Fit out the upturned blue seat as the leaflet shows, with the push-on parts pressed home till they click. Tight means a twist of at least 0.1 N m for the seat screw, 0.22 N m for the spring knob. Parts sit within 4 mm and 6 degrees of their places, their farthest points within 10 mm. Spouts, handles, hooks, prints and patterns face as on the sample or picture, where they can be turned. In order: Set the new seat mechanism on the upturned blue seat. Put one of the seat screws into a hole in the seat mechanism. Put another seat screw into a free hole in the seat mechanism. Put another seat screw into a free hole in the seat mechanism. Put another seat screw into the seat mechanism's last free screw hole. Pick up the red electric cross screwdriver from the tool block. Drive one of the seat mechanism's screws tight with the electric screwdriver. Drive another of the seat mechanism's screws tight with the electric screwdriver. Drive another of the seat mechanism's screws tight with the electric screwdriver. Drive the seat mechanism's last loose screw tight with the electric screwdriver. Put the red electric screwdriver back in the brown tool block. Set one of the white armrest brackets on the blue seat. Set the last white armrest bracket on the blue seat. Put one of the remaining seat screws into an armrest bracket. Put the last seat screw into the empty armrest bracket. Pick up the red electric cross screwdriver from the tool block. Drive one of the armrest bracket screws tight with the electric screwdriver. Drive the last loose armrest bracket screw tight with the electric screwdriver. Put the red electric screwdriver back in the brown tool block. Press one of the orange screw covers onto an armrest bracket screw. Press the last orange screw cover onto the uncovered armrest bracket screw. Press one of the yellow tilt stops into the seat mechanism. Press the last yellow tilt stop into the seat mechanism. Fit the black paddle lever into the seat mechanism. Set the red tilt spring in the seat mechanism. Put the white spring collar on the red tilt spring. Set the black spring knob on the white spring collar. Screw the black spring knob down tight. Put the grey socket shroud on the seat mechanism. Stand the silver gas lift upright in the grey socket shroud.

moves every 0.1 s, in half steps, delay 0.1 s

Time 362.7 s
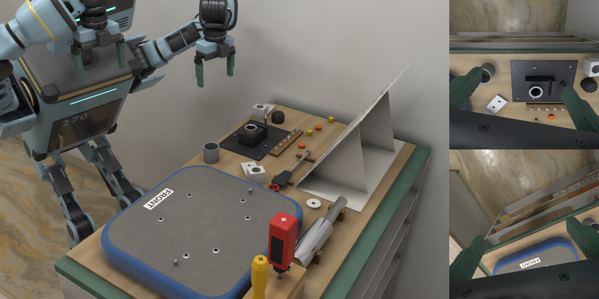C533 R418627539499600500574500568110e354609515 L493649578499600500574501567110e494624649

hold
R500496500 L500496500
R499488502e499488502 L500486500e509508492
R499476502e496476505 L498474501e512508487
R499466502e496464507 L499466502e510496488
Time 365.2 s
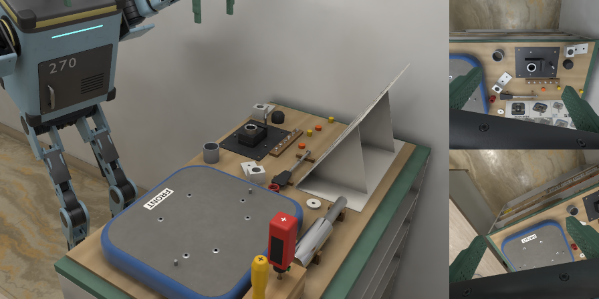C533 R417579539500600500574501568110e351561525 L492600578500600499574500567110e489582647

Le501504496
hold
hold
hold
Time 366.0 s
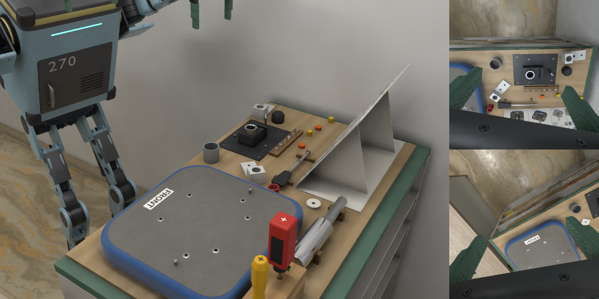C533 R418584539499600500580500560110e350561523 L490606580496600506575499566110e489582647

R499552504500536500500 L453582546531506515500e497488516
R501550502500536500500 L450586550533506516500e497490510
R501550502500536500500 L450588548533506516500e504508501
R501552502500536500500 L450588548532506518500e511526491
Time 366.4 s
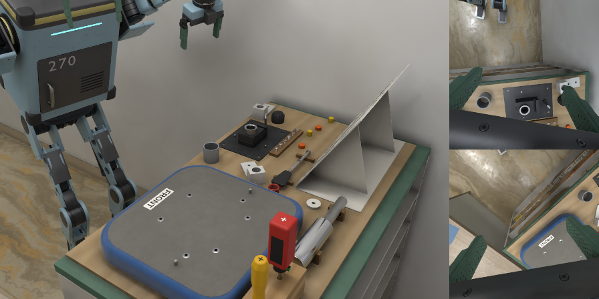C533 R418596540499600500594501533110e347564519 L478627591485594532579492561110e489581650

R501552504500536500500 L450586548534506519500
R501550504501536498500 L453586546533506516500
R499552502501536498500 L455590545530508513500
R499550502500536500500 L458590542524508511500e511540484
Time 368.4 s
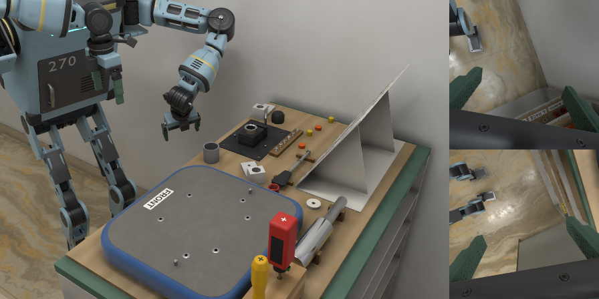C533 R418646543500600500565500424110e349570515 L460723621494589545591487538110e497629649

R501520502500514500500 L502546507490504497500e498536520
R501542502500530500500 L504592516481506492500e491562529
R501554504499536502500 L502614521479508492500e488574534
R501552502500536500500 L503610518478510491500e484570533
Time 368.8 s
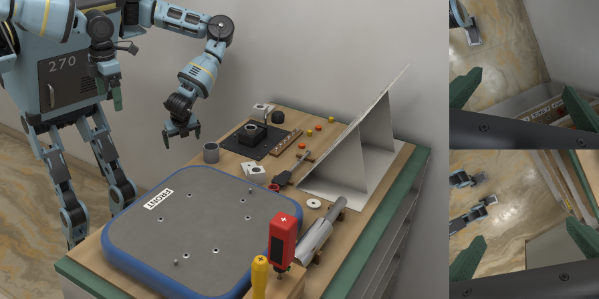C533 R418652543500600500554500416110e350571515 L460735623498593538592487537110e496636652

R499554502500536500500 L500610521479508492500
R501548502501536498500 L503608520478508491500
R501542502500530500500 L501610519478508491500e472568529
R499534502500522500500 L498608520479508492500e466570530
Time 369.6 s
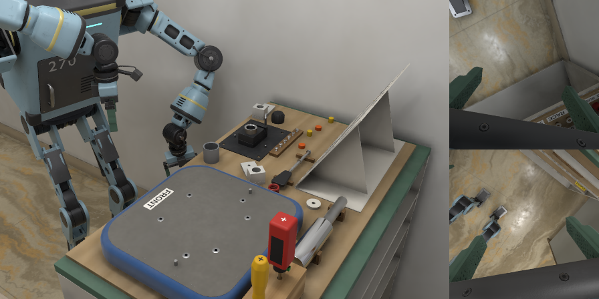C533 R418666544500600500522500402110e357574516 L458785634513599508595485528110e481668663

L459586548490506497500e449558518
L451580554494504500500e444556519
L443570558e444552521
L436564562499502504500e442548520
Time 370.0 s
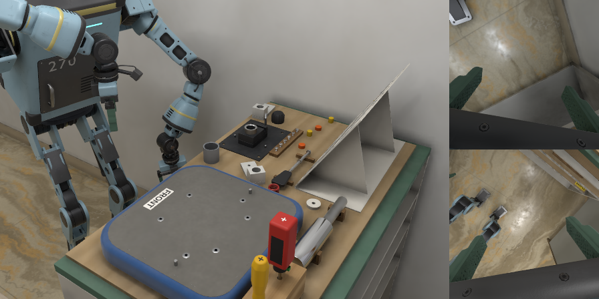C533 R418666544500600500522500402110e357573516 L450801644514599503595486526110e473678665

L429558564501502504500e440544518
L430552567503502505500e439540517
R500502500 L427550570505502506500e434540518
L428550568505502506500e428538516
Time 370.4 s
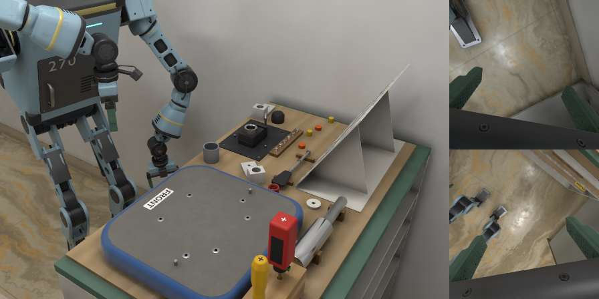C533 R418666544500600500522500403110e357573516 L432815660510599505596489524110e456690670

L426550568505502506500e421538514
L428550566505502506500e413536512
L434546560e407530510
L440542553503502503500e400526506
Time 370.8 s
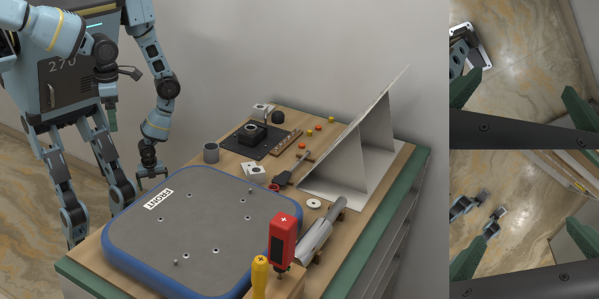C533 R418666544500600500522500403110e357574516 L417826674507600507597492523110e437698673

L451534544503502503500e402518500
L465526533503500503500
L481514521
hold
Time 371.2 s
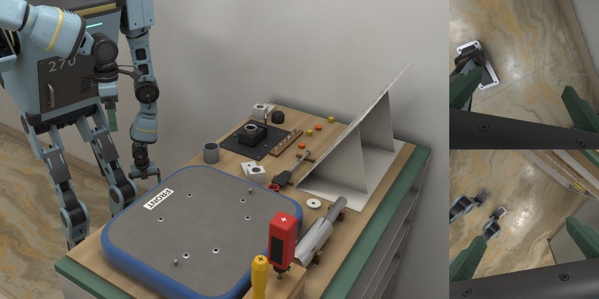C533 R418666544500600500522500403110e357573516 L409831681504599509597494522110e421700672

hold
hold
hold
B501500501
B505500508
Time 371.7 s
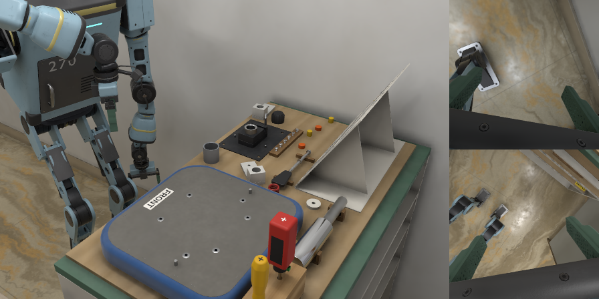C533 R418666544500600500522500403110e357574516 L409831682504599509597494522110e418701672

B512499519
B520499531
B528499542
B534500551
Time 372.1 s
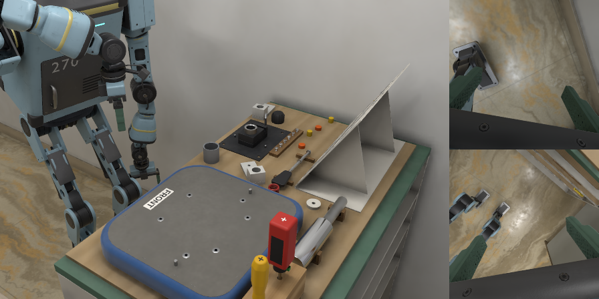C533 R425666544500600500527500404110e366574513 L409831681504599509596493527110e419701671

B539500560
B544500567
B547500573
B550501577
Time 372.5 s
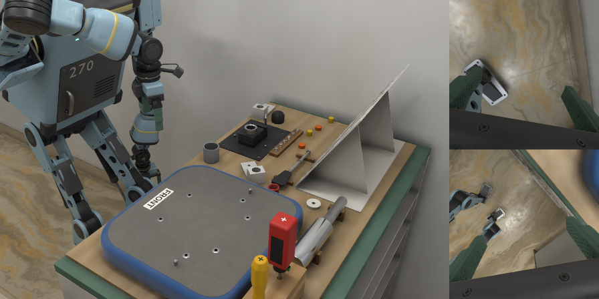C533 R455666545500600500546500411110e408574502 L411831676502599510589493546110e423701669

B551501578
B550501578
B549501576
B547500572
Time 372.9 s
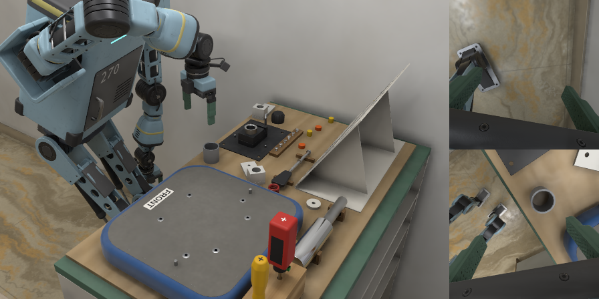C533 R484666553500600500563500423110e441574501 L414831672500599510577494563110e427701667

B543500566
B538500559
B533500551
B526500541
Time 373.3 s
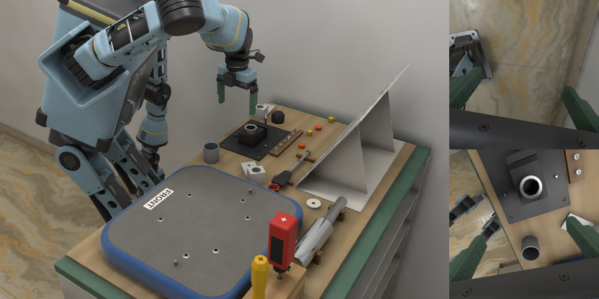C533 R513666567499600500579500438110e486574508 L418831668497599510561494579110e432701667

B519500530
B512499518
hold
hold
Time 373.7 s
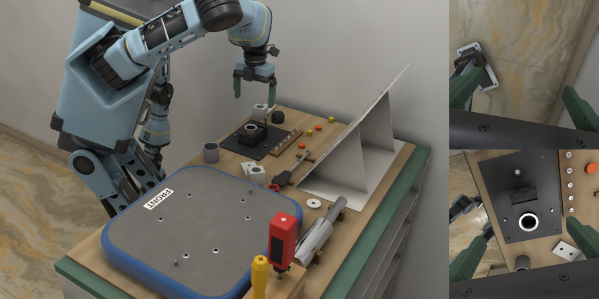C533 R523666574499600500583500445110e497574512 L420831667497599510555494583110e433701667

hold
hold
hold
hold
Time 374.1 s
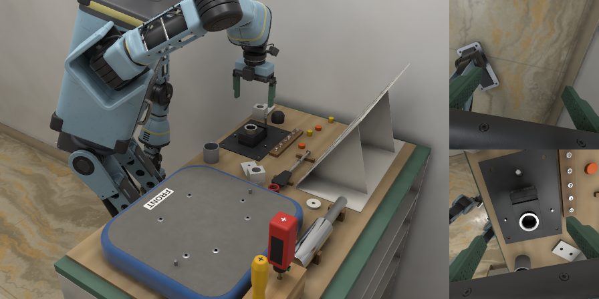C533 R522666574500600500583500445110e496574512 L420831667497599510555494583110e433701667

hold
R500502500500500500462
R501518498
R501536498
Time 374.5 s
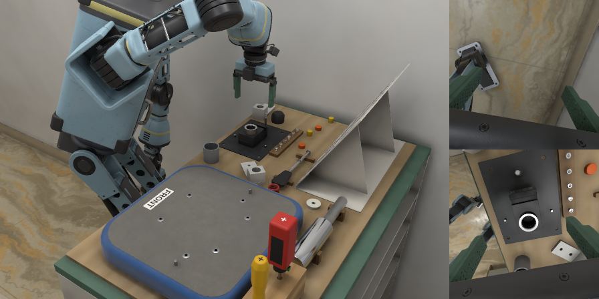C533 R522666574500600500583500445106e496574512 L420831667497599510555494583110e433701667

R499556496500502500500
R500566494
R500560494
R499542496
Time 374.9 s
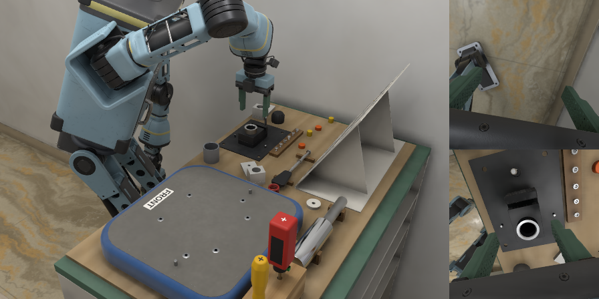C533 R522679573500600500583500444072e501580514 L420831667497599510555494583110e433701667

R499522498
hold
R500500500
hold
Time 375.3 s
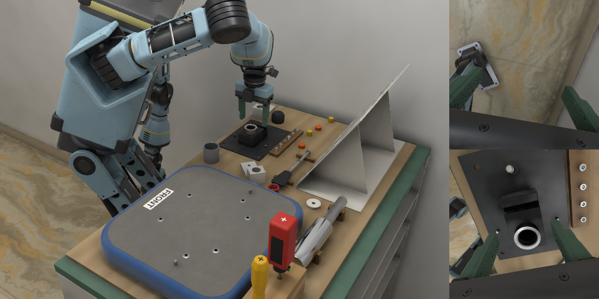C533 R522683572500600500583500444072e502582514 L420831667497599510555494583110e433701667

R502502501
R502516501
R502534501e514534494
R500550500e519552491
R500558500e519560491
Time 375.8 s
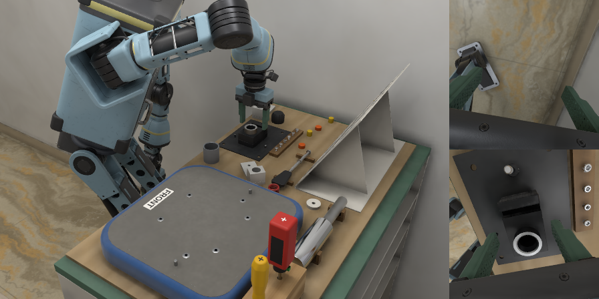C533 R522688573500600500583500444072e503585514 L420831667497599510555494583110e433701667

R500552500e516548496
R500538500
R500522500
R500510500
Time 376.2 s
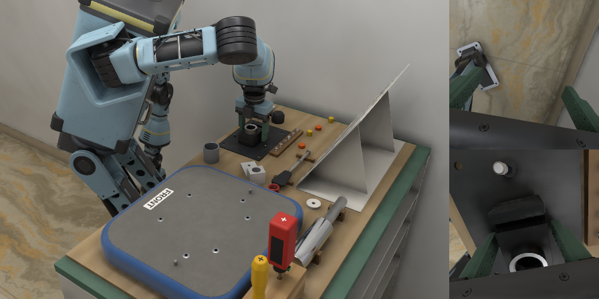C533 R522698573500600500583500444072e507595513 L420831667497599510555494583110e433701667

hold
hold
R500500500500502500460
R500500500500502500460
R500500500500500500460
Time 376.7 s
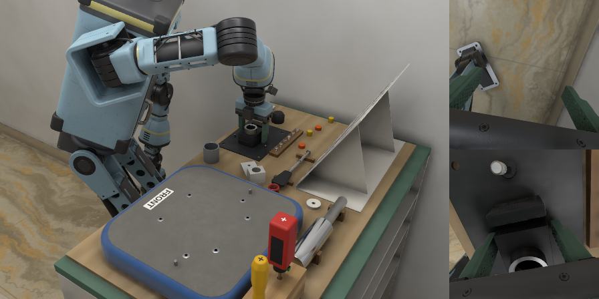C533 R522698572500600500583500444071e507596514 L420831667497599510555494583110e433701667

R500500500500498500460
R500500500500498500490
R500500500500500500490
R500500500500500500490
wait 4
R500480500
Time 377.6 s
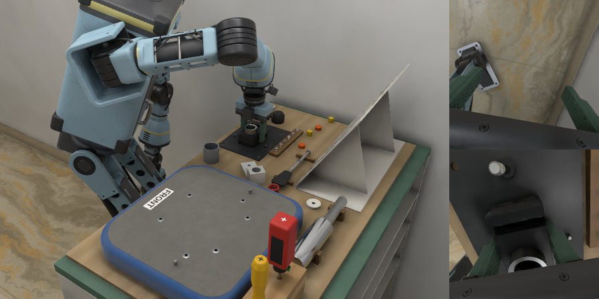C533 R522699572500600500582500443056e507596513 L420831667497599510555494583110e433701667

R499458496500498500500
R499430483501492498500
R495412461501484498500
R490426435501476498500
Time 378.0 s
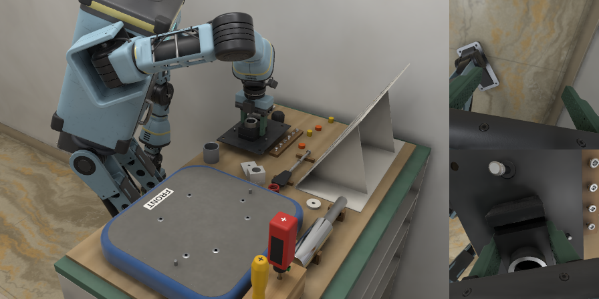C533 R522689570500600500585500447056e505592510 L420831667497599510555494583110e433701667

R486454414500468500500
R485476404500466500500e451512400
R487478404500466500500e445524398
R485482404500464500500e438534400 Le501500502
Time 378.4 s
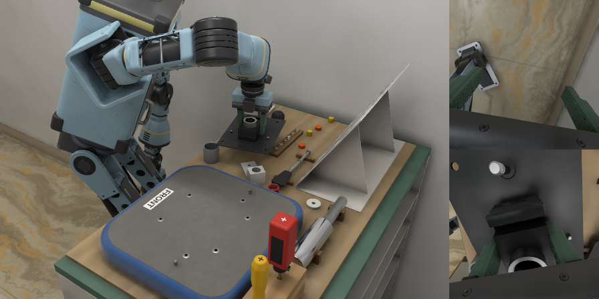C533 R519681551500600500595500468056e495588491 L420831667497599510555494583110e433701666

R485482404500464500500e432534407
R483484403500466500500e424540413 Le503500505
R484482406500466500500
R480486404498466499500
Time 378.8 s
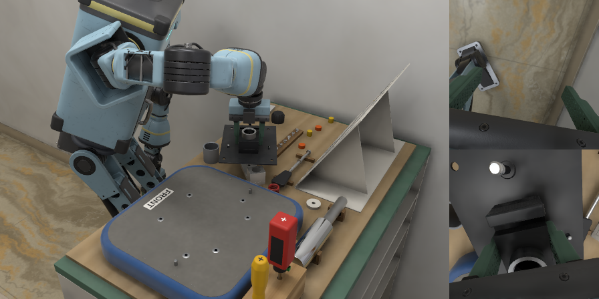C533 R515679528499600501600501499056e476598467 L420831667497599510555494583110e433701667

R480484406498464499500e412538438
R475486407500464500500
R471488408500466500500
R469490409498466499500
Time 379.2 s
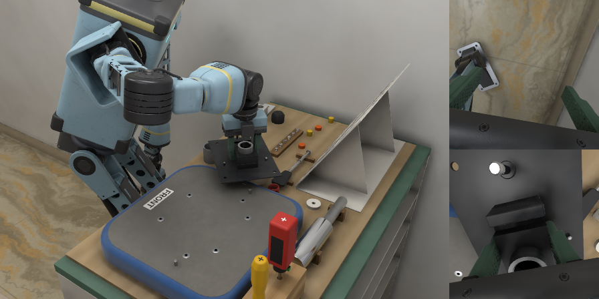C533 R511677508500600501597500526056e456606454 L420831667497599510555493583110e434701667

R466492411498464501500
R466492413500466500500
R462494411500466500500
R457496412500464500500
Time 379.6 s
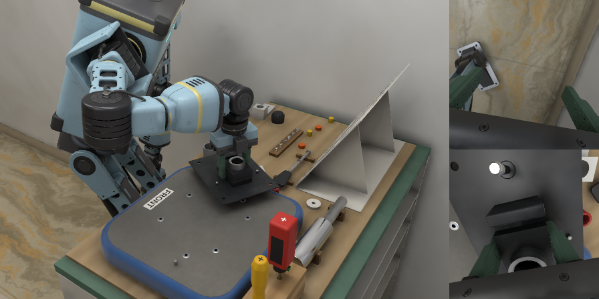C533 R503677488500600501586500550056e436615449 L420831667497599510555494583110e434701667

R457496414499464502500
R457496414499466502500
R457496414498466499500e426542509
R457498418498468499500e436542512
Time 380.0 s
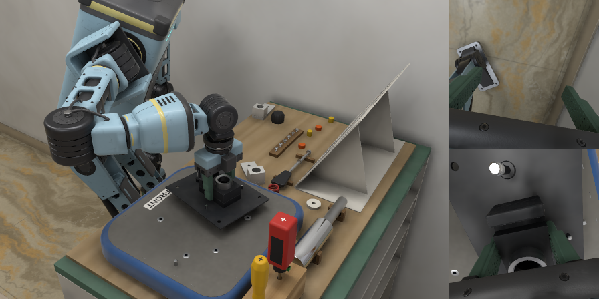C533 R494678470500600500570500572056e419624450 L420831667497599510555494583110e433701667

R462500426500470500500 Le499500498
R476510449499478502500
R487518473
R498510493498496499500
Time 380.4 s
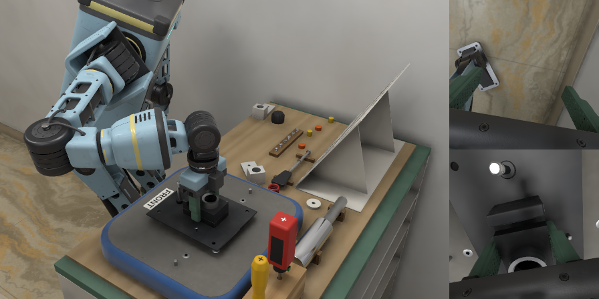C533 R488681458500600500557500582056e411629451 L420831667497599510555494583110e433701666

R500498500500498500500
hold
hold
hold
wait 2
